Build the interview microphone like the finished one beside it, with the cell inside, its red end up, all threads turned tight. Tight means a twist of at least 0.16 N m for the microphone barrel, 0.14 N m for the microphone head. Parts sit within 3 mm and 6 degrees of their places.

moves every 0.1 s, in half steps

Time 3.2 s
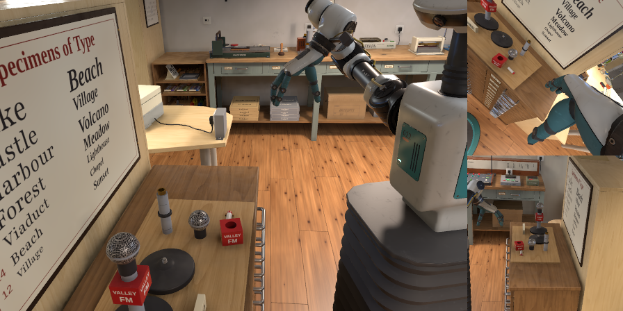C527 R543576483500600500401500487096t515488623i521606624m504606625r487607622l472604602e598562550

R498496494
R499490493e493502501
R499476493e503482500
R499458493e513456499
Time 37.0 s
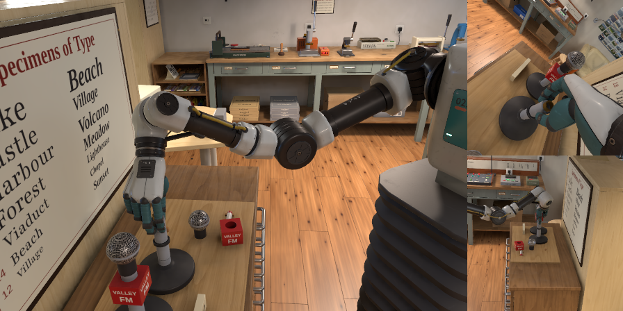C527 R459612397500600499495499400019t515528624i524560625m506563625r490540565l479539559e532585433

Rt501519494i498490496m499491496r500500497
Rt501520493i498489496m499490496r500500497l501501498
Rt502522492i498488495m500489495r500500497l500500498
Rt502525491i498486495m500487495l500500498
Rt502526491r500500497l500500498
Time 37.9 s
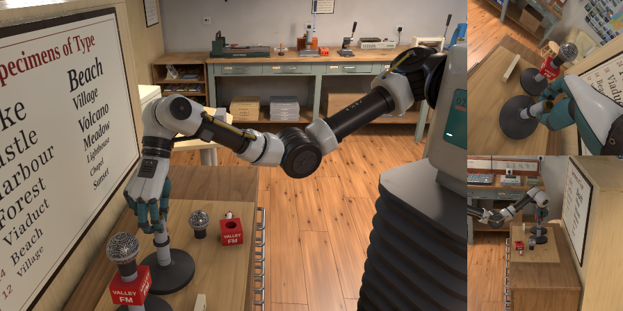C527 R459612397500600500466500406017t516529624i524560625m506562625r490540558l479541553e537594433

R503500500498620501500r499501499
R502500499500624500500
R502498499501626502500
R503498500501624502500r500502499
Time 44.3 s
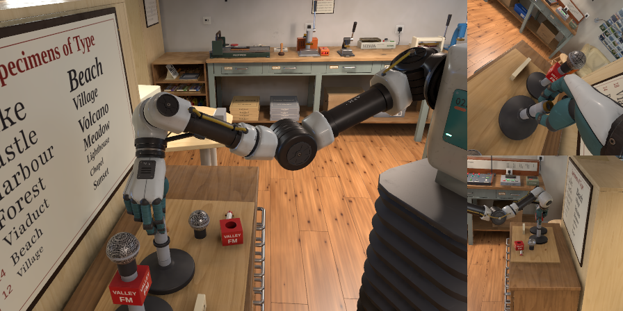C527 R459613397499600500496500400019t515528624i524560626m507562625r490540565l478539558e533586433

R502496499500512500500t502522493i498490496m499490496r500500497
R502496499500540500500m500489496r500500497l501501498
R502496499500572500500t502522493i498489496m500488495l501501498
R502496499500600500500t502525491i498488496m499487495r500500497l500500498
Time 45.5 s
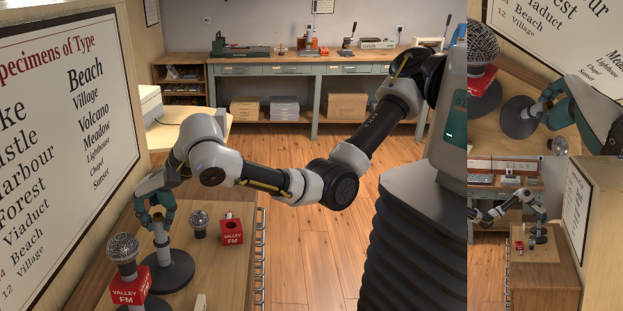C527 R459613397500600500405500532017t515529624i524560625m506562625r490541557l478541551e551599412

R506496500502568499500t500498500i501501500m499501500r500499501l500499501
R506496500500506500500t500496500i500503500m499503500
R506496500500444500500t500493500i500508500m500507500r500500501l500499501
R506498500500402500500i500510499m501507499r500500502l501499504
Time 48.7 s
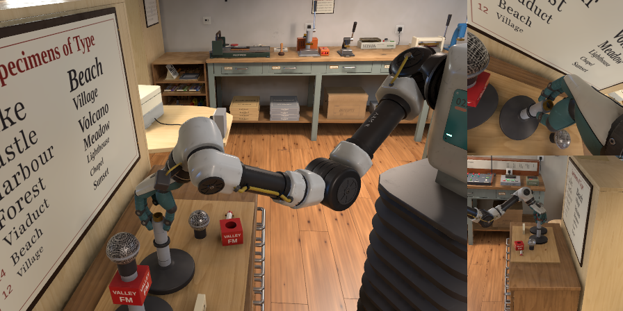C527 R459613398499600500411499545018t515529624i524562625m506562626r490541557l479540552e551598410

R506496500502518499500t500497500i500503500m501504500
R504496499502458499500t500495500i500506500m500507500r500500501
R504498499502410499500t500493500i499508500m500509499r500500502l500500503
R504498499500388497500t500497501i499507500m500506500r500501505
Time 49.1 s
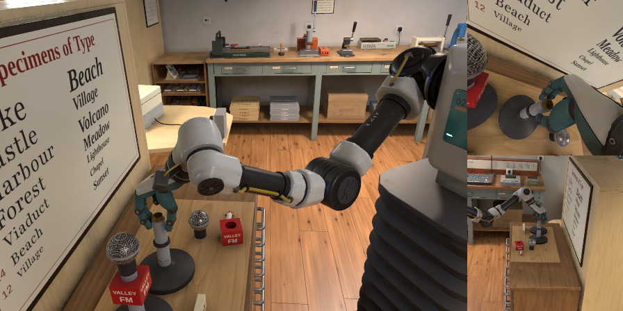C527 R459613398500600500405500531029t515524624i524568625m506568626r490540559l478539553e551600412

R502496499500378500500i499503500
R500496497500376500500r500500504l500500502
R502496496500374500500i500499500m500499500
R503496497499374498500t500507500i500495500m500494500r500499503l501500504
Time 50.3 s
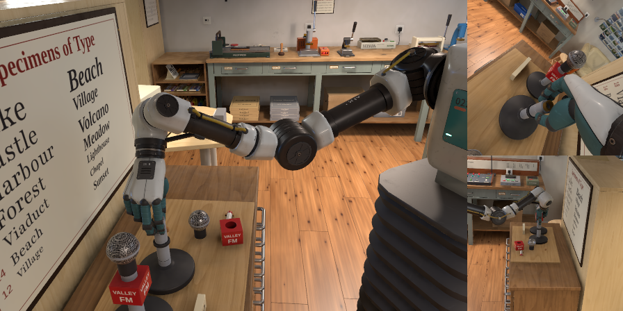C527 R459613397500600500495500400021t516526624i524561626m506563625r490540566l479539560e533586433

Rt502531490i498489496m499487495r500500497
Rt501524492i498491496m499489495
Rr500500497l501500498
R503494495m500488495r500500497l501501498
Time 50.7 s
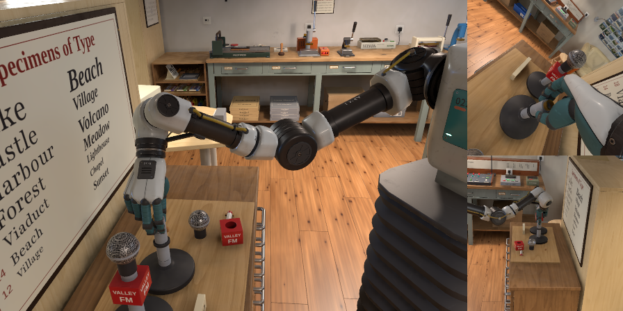C527 R459613398500600500495500400018t516530625i523562625m505562625r490540562l479539556e533586433

Rt501522493l501501498
Rt501524492i499490497r500500497l500500498
R505494496500500500500t501527490i499489496m500487494l500500498
Rt502530489i498487496m500485494r500500497l500500498
Rt502531487m499485493l500501498
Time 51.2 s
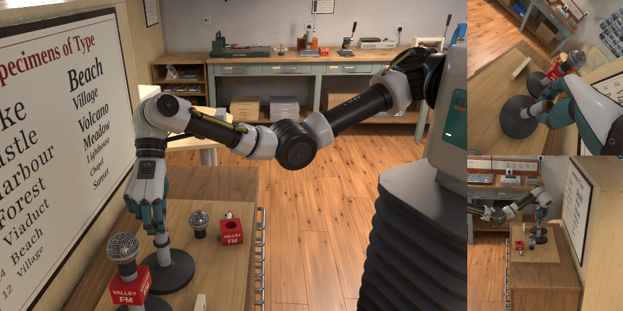C527 R459613398500600500495500400017t516529625i524561625m507562625r491540558l479540553e533586433

R505494496500514500500r500501498
R505496496500538500500l500501499
R505496496500556500500
R505494496500564500500i498487495r499501499l500501499
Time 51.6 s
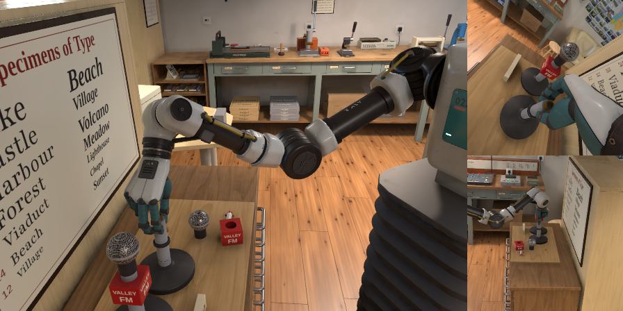C527 R460613397500600501470501405017t515530624i523561625m505562625r491541557l479541552e536592433

R503496495500566500500
R503496497500566500500
R503496497500566500500t505531488m500484493r500502499
R503494497501566502500
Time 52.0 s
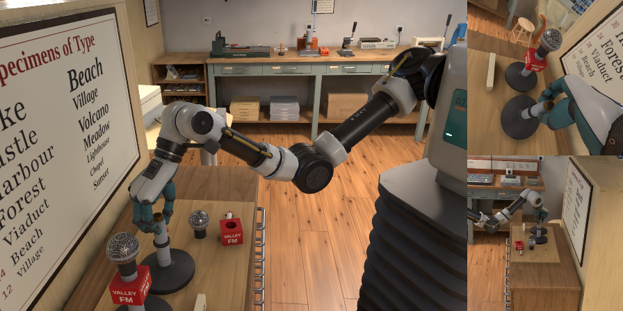C527 R460613397501600500432501426017t511530624i523559624m506563626r490542556l478542551e542600430

R503494497501566502500
R502496499501566502500t510531488i498490496m499482492
R503496500500566500500
R503496500500566500500t513531488
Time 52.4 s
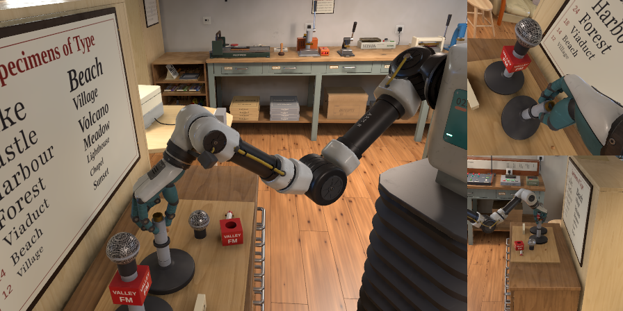C527 R460613396501600500408500462016t509531624i523558624m507565626r490543556l478542551e548604423

R503496500500556500500
R503496500500492500500t515530488i498492497m499479491
hold
Rt516531488
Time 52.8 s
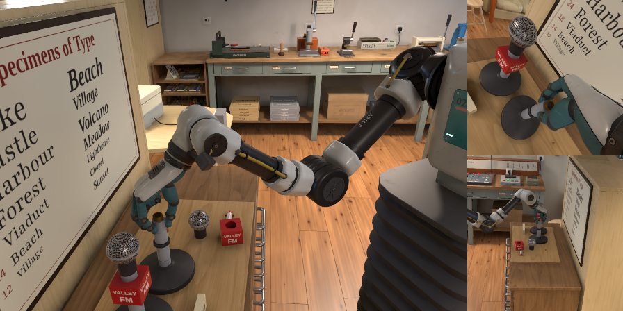C527 R460613397500600499407500463016t513530624i523559625m508564626r490543556l478542551e548604422

hold
Rt512530488i498490496
Rt509525491i498491497m497483493
Rt503510498i499497499m499493498
R504492499t500499500i500501500m500501500
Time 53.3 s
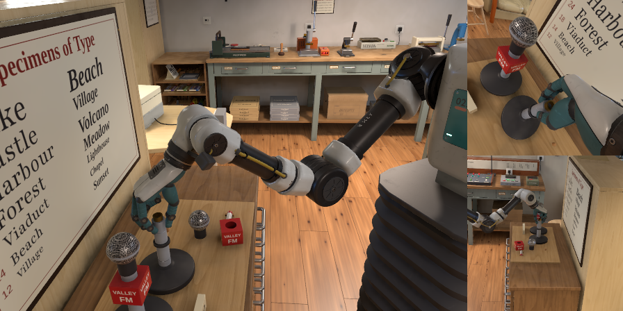C527 R460613397501600499407500463017t514530624i523559625m507565626r490543556l478542551e548604422

Rt500497500i500503500m501503500
R504488499t500495499i500505500m501505499
R504478499t501485499i501517500m500513498r500499502l500500502
R503464500t501476499i500529500m499524498r500498506l501498505
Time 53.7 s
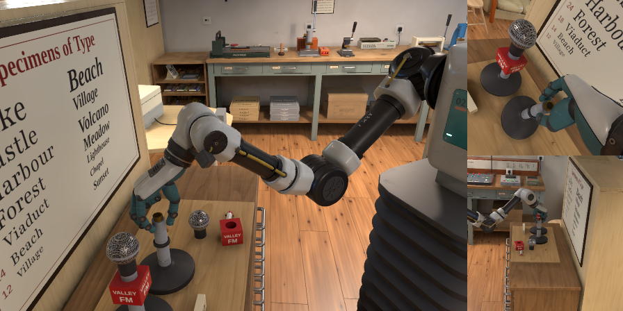C527 R460611397501600499407500464029t514524624i524566625m508571626r490543556l478542551e548603422

R503444500t501478500m498521499r500499505l500498503
R506424500501496502500i500514500m498512500r500499503l501498505
R519428507502486506500t500495500i500504500r500498504l500500503
R534450518505474509500
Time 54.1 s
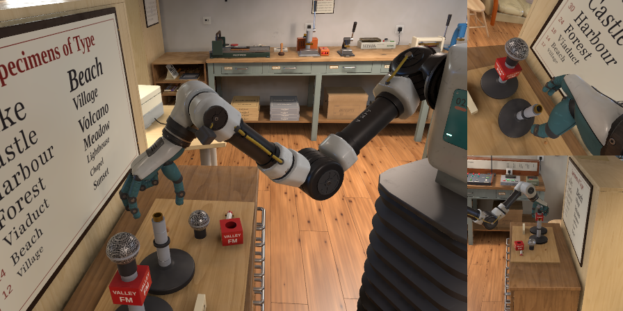C527 R461599397499600500408499460073t515503624i524591625m506591625r490541562l479540557e545598421

R548486527506462510500l500500502
R554512532506456510500r500500502l500499502
R557526535508452512500
R557530535509452513500r500501501
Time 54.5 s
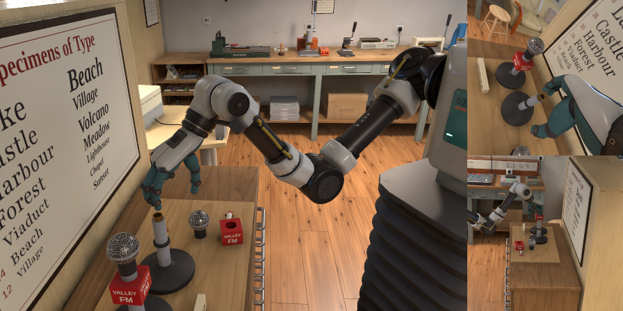C527 R470600404491600503423495436073t515503624i524591625m506591625r490539565l478539559e548607428

R556528534509452513500r500501501
R559530534508452512500
R557530535508450512500
R557530535508452512500
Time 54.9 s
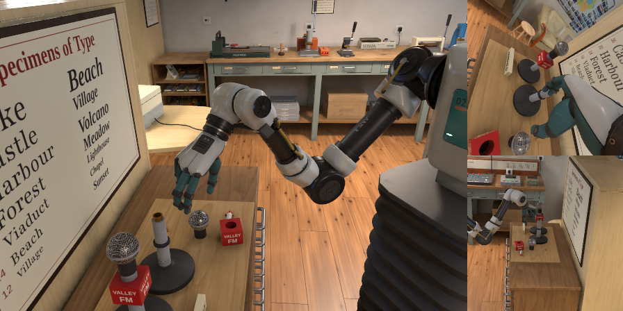C527 R480606411480598504448493415073t515503624i524591625m506591625r490540566l478539559e554616443

R556530537508452512500
R557530535508452512500
R557530535508452512500
R556530534508452512500
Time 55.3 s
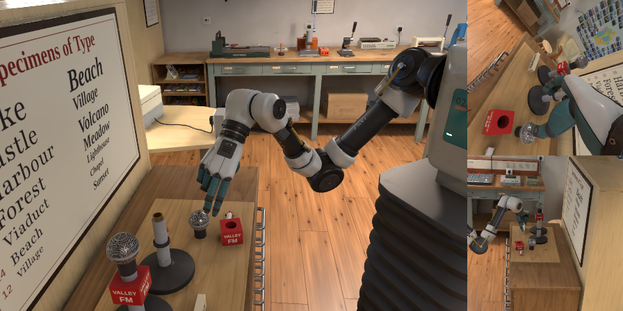C527 R490612418470596502479495402073t515503624i524591625m506591625r490540566l478539559e560620464

R554534532508454512500
R550538531506456510500
R539548524504466507500
R524554516502478506500
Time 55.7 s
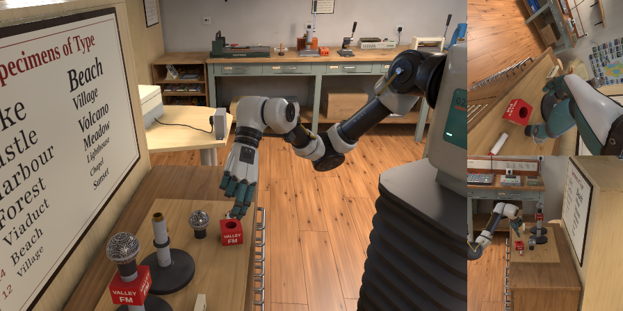C527 R499619423464593497506499400073t515503624i524591625m506591625r490540566l478539559e568617486

R512550505
R506540500501496502500
R500522497
R500508497
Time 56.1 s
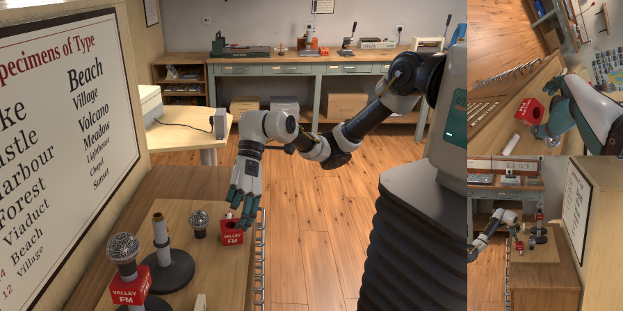C527 R501629425462593495513500401073t515503624i524591625m506591625r490540566l478539559e573618488

hold
hold
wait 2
R499498498
hold
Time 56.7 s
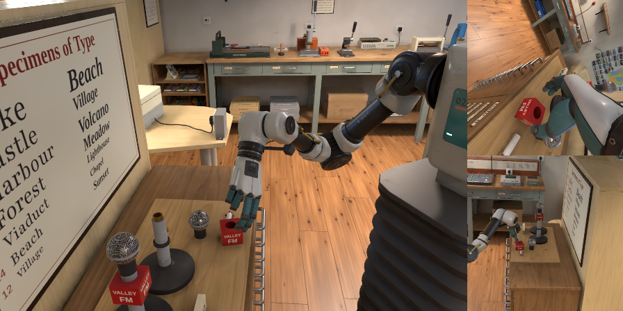C527 R501629425462593495513500401073t515503624i524591625m506591625r490540566l478539559e573618488

hold
hold
R496510498t500502500i500499500
R490526498499498498500t501507501i500497501m500497500r500500499
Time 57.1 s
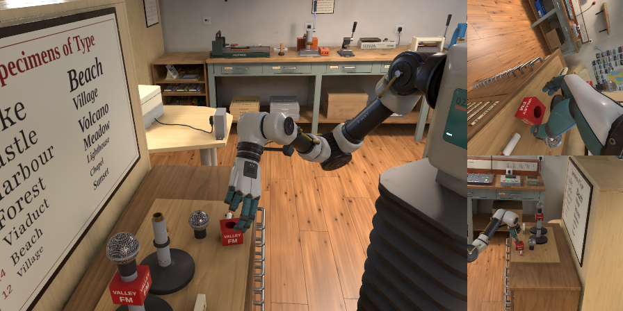C527 R500630425462593495513500401072t515504624i524590625m506591625r490540566l478539559e573619488

R485536497t500507500i500495500m500495500r499500500
R485534497t500506500i500495500m500495500
R486530496t500504500m500495500r500500501
R490526495t500504500i500495500m500495500
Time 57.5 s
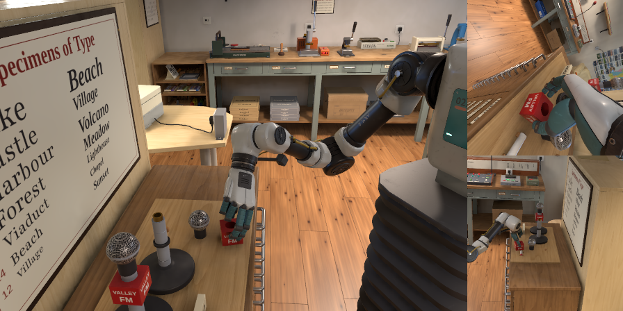C527 R497637425463593494514499401059t515511624i524585625m506585625r490540566l478539559e574621485

R496516495t500504500i500495500m500495500
Rt500504500i500495500m500495500
Rt500498500i500495500m500495500
R502498499i500495500m500495500
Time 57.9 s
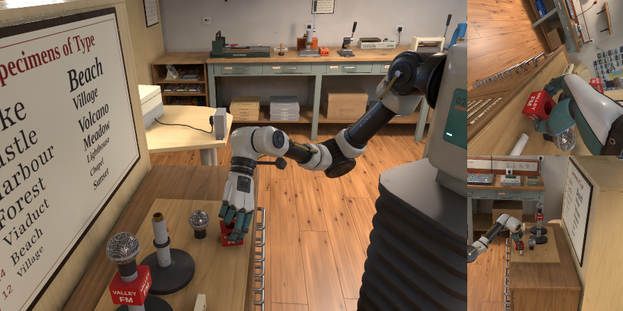C527 R497639425463593494514500401052t515513624i524579625m506579625r490540566l478539559e574622483

Rt500497500i500495500m500495500
Ri500495500m500495500
Ri500495500m500495500
Rt500503500i500499500m500499500
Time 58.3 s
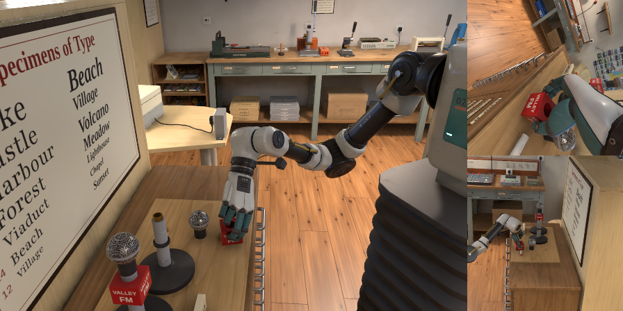C527 R497639425463593494514500401050t515509624i524574626m506574626r490540566l478539559e574622483

Rt501512499i500497499m500497499r500500498l501500499
Rt501521498i499494499m500494498r500500497l501500497
Rt502525497i499490498m500490497
R500486497t501522497r500500497
R500468497t501523496i499487497m500487496r500500497l501501497
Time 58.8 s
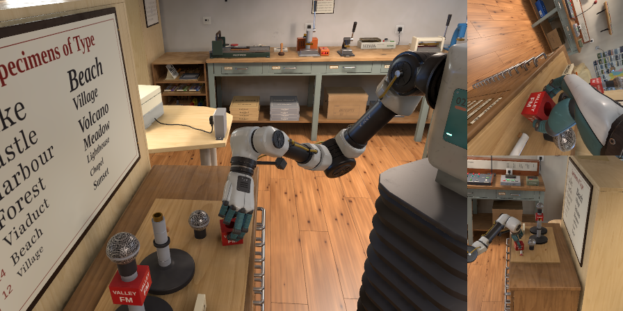C527 R497639425463593495514500401047t515513624i524575625m506575625r490540563l479539557e574622483

R493442492
R484418485500502500500i499487498r500500497
R472402474m499488497r500500497l500500498
R460398463502504499500
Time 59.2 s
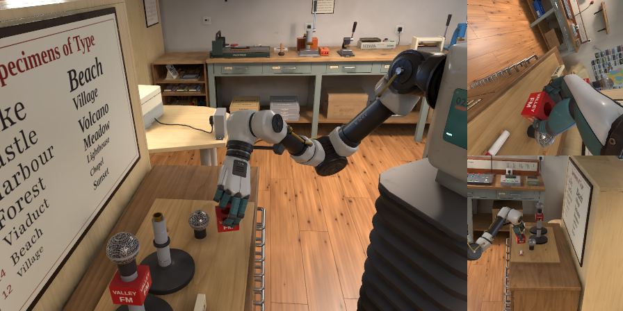C527 R494625423463593495513500401047t515513624i524574625m507574625r490540560l479540554e566619480

R449398457i498488498r500501497l500500498
R447398454500504500500
R442402452500506500500
R439408447501508502500r499501499l500501499
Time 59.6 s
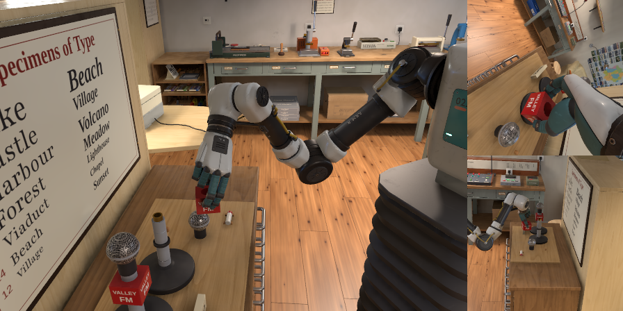C527 R483606414464593496510500400047t515513624i523574626m506574625r491541557l479540552e550613460

R429426443501512502500
R421446433501516502500
R418468430500518503500r500501499l500501499
R425486435500518503500
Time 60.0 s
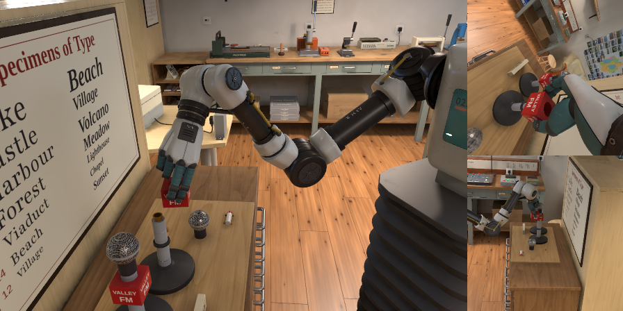C527 R468595402464593500501500400047t515513624i523574626m506574625r490542557l478541551e540600438

R444504453500514503500
R471518475500510503500
R491522492
hold
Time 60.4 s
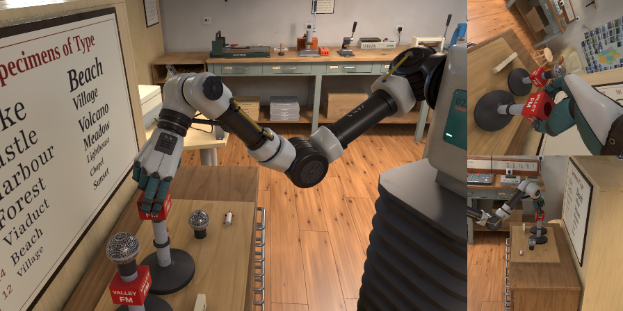C527 R460598396463593502494500400047t515513624i523574626m506574625r490542556l478542551e539597431

hold
hold
hold
hold
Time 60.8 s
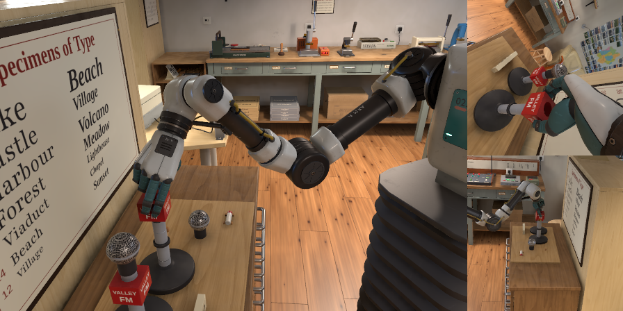C527 R460598396463593502493500400047t515513624i523574626m506574625r490542556l478542551e540597431

hold
hold
R506496500
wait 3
R502498499
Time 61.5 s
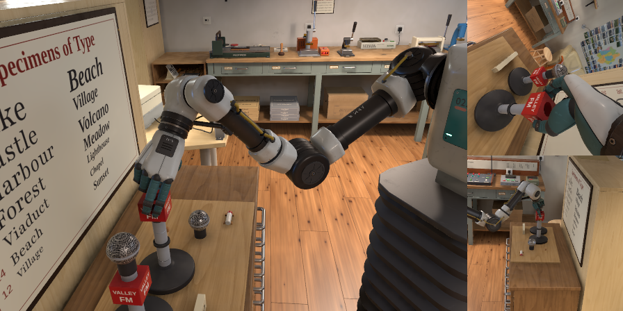C527 R460598396463593502493500400047t515513624i523574626m506574625r490542556l478542551e540597431

R503502500
R503506500502498499500
R504508502500498497500
R504508502
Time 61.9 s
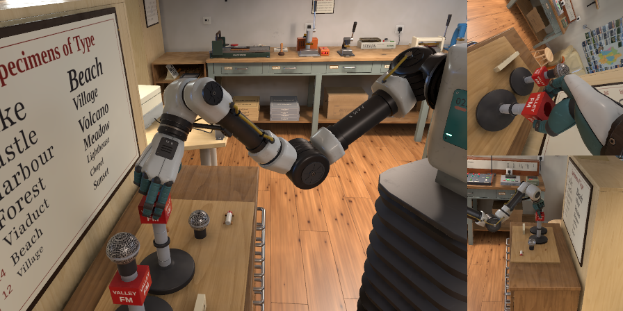C527 R460600396463593502494500400047t515513624i523574626m506574625r490542556l478542551e540598432

R504508502
R503508500
R504508499
R504510499
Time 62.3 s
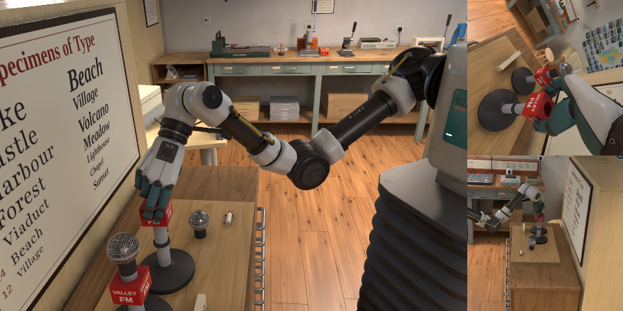C527 R460602397464593502494500400047t515513624i523574626m506574625r490542556l478542551e540599432

R503508497
R502508499
R502508499
R504510499
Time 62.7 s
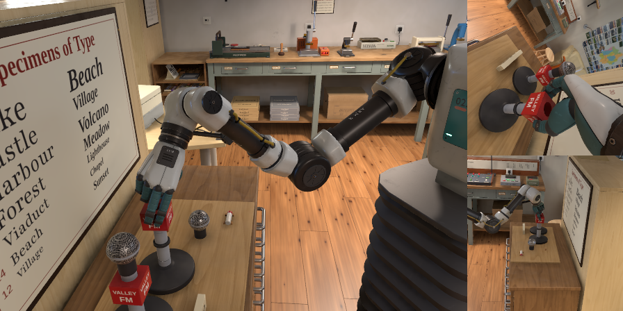C527 R460605397464593502494500400047t515513624i523574626m506574625r490542556l478542551e541600433

R504508499
R504508499
R503508500
R503510500
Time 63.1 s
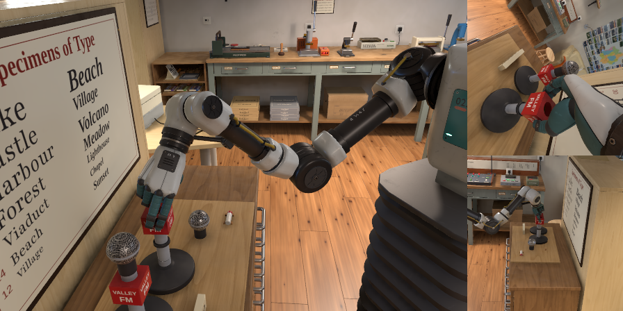C527 R460607397464593502494500400047t515513624i523574626m506574625r490542556l478542551e542601433

R503510497
R503508497
R503508497
R503508500
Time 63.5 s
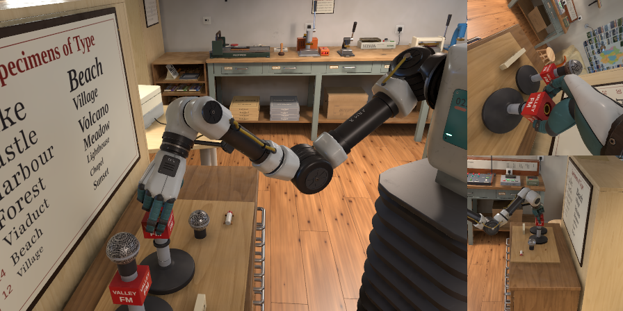C527 R460610397464593502494500400047t515513624i523574626m506574625r490542556l478542551e543602433

R503510500
R503508500
R504508499
R504508499
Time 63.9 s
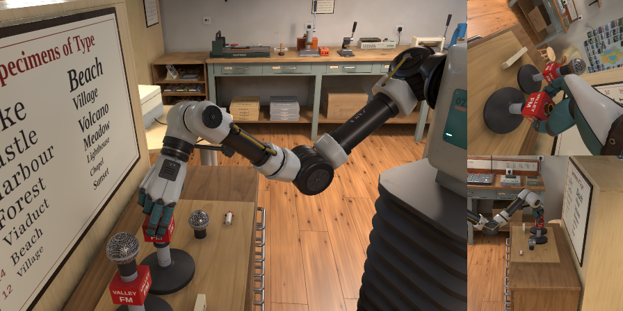C527 R460612397464593502494500400047t515513624i523574626m506574625r490542556l478542551e544604434

R503510497
R503508497
R503508497
R503508500
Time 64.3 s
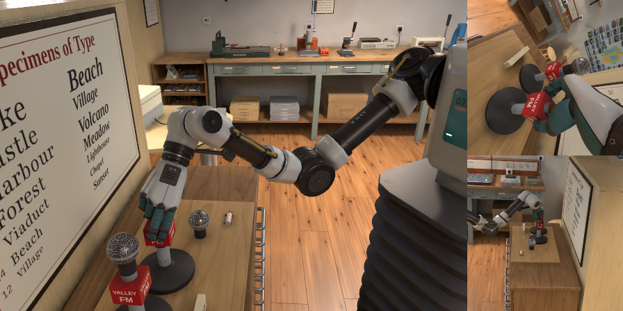C527 R460614397464593502494500400047t515513624i523574626m506574625r490542556l478542551e544605434

R503510500
R503506500
R504496499
hold
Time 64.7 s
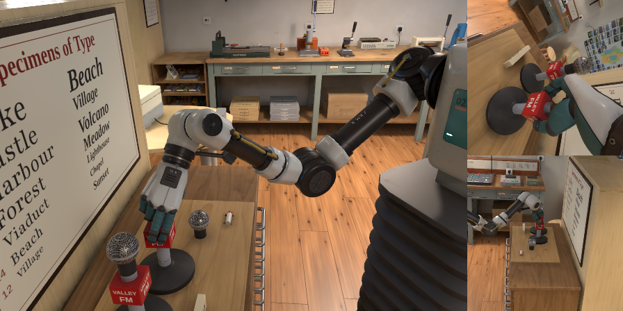C527 R460616397464593502494500400047t515513624i523574626m506574625r490542556l478542551e545605434

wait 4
R503496497t501522497i499489498m500489497r500501500
Rt500511499i500495499m500495499
R503494497t500499500i500501500m500501500r500499500
R502492499t500498500i500503500m500502500r500499500
R502490499t500496500i500504500m500504500
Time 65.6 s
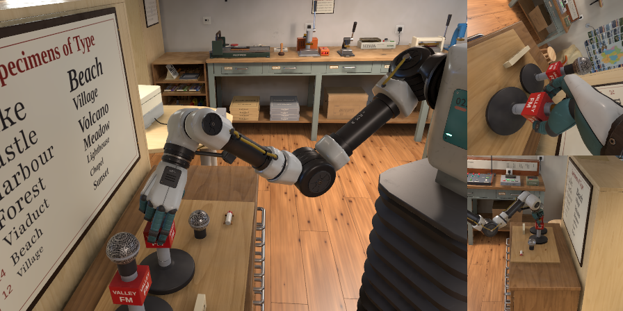C527 R460615397464593502494500400051t515510624i524576626m506576626r490542556l478542551e545605434

R503478500t500490500i500514500m500514500r500499502l500499502
R506466500t500484500i500519500m500519500r500499503l500499503
R509446508t500490500i500515500r500499508l501498506
R515438514t500497499m500508499l500499504
